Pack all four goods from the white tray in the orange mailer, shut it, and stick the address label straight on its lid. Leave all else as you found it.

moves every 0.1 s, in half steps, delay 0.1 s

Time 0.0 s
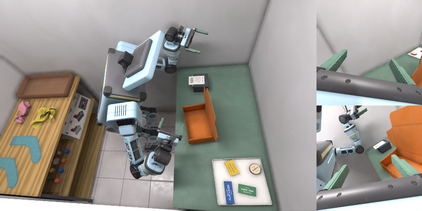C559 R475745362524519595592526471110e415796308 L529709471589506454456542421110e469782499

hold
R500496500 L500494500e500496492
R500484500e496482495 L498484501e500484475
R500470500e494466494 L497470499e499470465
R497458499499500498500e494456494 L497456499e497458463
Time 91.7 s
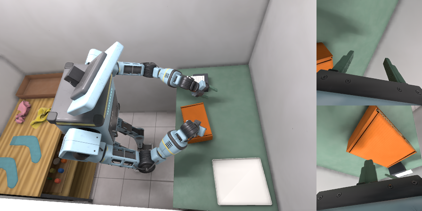C559 R513770361527588540415501553000e435756310 L537775422580559492560420510075e430753472

L451516566492506469500
L445514565494502468485
L438508562496496468500
L429502560499488469485
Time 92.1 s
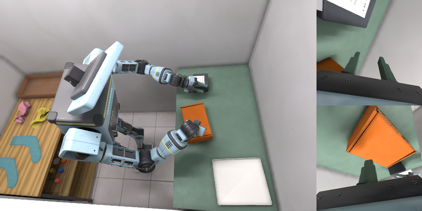C559 R513770361527588540415501553000e435756310 L525778436591539488540409514047e411761486

L424494559504482472500
L422488560507478475493
L424484559510476480500
L427480563512472484500
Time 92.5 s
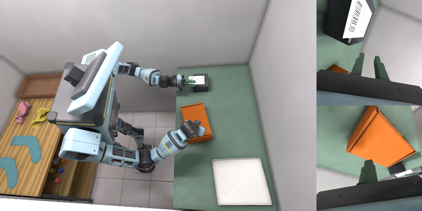C559 R513770361527588540415501553000e435756310 L508775449598522503521403514026e390768489

L431480568515470489500
L433486567517472493500
L445490557516476497500
L459496542513482500500
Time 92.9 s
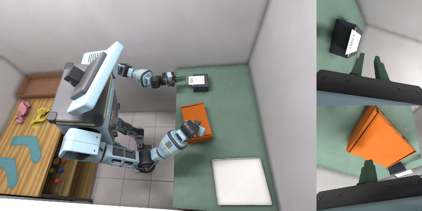C559 R513770361527588540415501553000e435756310 L493772463596514525513401505026e376769491

L478498524506490500500
hold
hold
hold
hold
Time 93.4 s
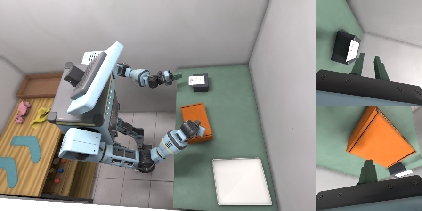C559 R513770361527588540415501553000e435756310 L491772465595514528513401504026e374769491

L502516499
L506536500
L511556496
L515566495
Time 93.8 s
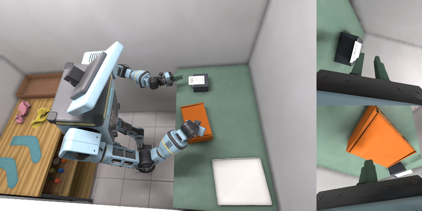C559 R513770361527588540415501553000e435756310 L493779465595514528513401504026e373771488

L520564496
L525552499
L531530499
L533510498
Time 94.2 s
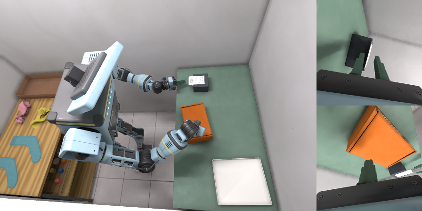C559 R513770361527588540415501553000e435756310 L498790464595514528513401504026e376775482

L527504498
L516502499
hold
L502498499
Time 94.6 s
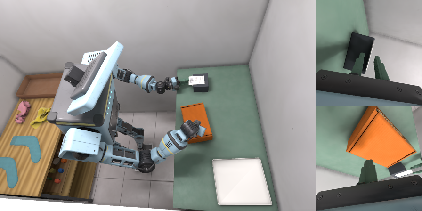C559 R513770361527588540415501553000e435756310 L502790464595514528513401504026e380776481

hold
L500500500500500500474
hold
hold
hold
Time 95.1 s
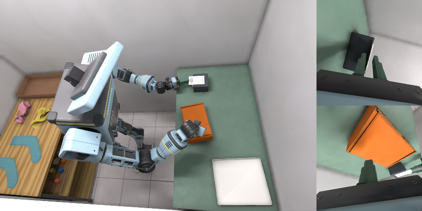C559 R513770361527588540415501553000e435756310 L502790464595514528513401504001e380776481

hold
hold
hold
hold
